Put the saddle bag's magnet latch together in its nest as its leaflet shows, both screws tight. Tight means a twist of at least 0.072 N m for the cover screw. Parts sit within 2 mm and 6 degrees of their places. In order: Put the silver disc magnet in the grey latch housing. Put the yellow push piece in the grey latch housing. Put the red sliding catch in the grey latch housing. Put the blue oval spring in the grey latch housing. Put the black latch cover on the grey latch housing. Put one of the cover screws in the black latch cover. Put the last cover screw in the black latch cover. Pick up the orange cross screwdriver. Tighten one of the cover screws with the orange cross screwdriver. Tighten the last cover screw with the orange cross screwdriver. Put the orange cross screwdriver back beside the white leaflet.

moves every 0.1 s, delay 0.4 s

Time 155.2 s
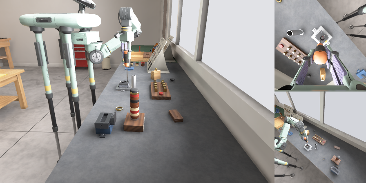C521 R484554540500600500435500576031e495520625

R500503500500524501500
R501503500500548501500
R501503499501558501500e512519490
R501503499501558501500e504507497
R500503500500559500500e501503500
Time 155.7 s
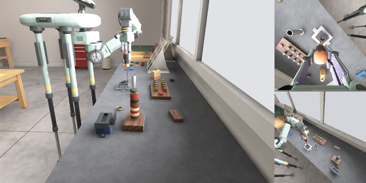C521 R484554540500600500435500576031e495521625

R501503500500558500500e503506499
R501503499501559501500e502503498
R501503499501560500500e500499500
R500503499500559500500e498496502
R500503499500559500500e500501500
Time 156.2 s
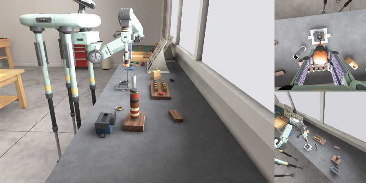C521 R484554540501600500527500596031e500528622

R500503499500559500500e501502498
R500503499500559500500e501502499
R499503499500559500500e500500500
R499503499500558500500e500500501
R499503500500558500500e502504499
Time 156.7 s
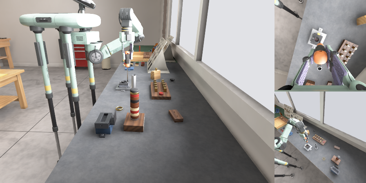C521 R484554539500600500597500523031e500528621

R500503500500560500500e502504500
R500503500500558500500e500501502
R500503500500559500500e498498503
R499503500500559500500e500501502
R500503500500559500500e501502501
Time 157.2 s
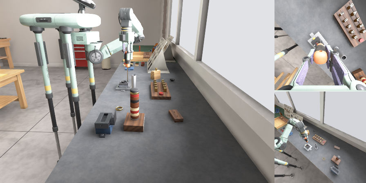C521 R484554539500600500567500425031e500528620

R500503500500559500500e501502502
R500503500500555501500e499499503
R500499500500531501500
R500496500500504501500e496493503
R500495499499476500500e492486506
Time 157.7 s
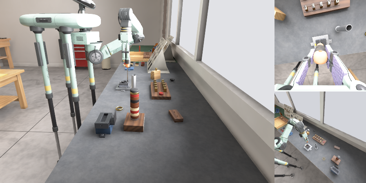C521 R484554539500600500467500406031e500528621

R500496499499454500500
R500499500500445500500e487481509
R501500500500444500500e492489504
R501500499500443500500e496494502
R501499499500444500500e499498500
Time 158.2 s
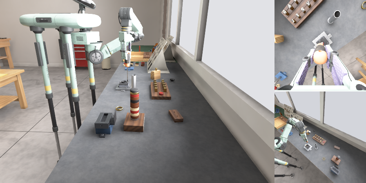C521 R484553539500600500438500422031e498525622

R501499500500442500500e500501500
R501500500500443500500e501502500
R501500500500443500500e501501500
R500500500500444500500e501501500
R500500501500442500500e499499501
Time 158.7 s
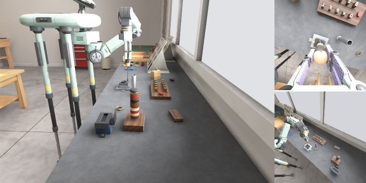C521 R484553539500600500536500407031e494519624

R501500501500444500500e499498501
R501500501500443500500e500500500
R500500501500443500500e501502499
R500500501500444500500e501502499
R500499500500443500500e498497501
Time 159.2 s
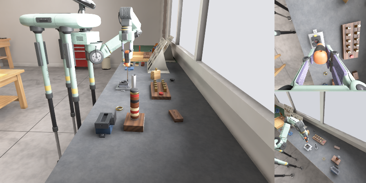C521 R484553539500600500599500486031e494519625

R500499500500443500500e498497502
R499500501500444500500e500500501
R499500501500443500500e502503500
R500500501500443500500e502503500
R500500500500443500500e499499501
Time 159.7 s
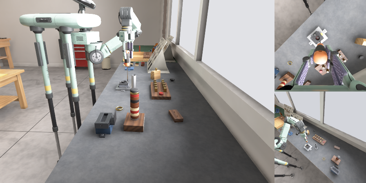C521 R485553539500600500560500580031e494519625

R499500500500447500500e497497502
R499502500500468500500e501502501
R500504500500487500500e506509499
R500505500e506508499
R500505500e503504500
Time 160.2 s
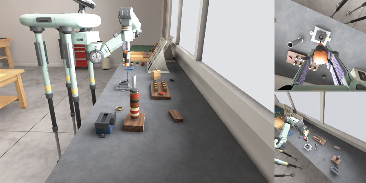C521 R484553540500600500460500592031e494519625

Re501502501
hold
hold
hold
R500503500500524500500
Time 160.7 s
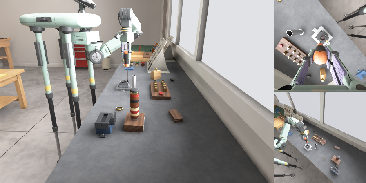C521 R484554540500600500435500576031e495521625

R500503500500548500500
R501503499500558501500e512520491
R501503499501558501500e504507497
R501503499500558501500e501502500
R501503499500559500500e501502501
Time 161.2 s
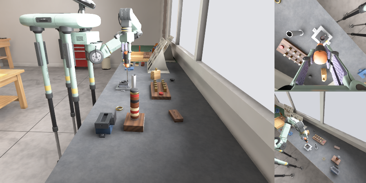C521 R484554540501600500445500584031e497523624

R501503499500560500500e501502499
R500503499500560500500e501502500
R500503499500558500500e499499501
R500503499500559500500e501502499
R500503499500559500500e501503499
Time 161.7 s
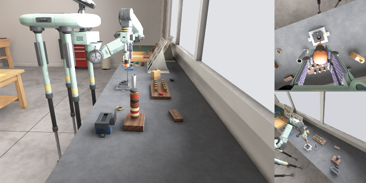C521 R485554540500600500545500589031e500528621

R500503499500559500500e501502499
R500503499500558500500e500500500
R499503499500558500500e500499501
R499503500500559500500e499499502
R499503500500558500500e501503500
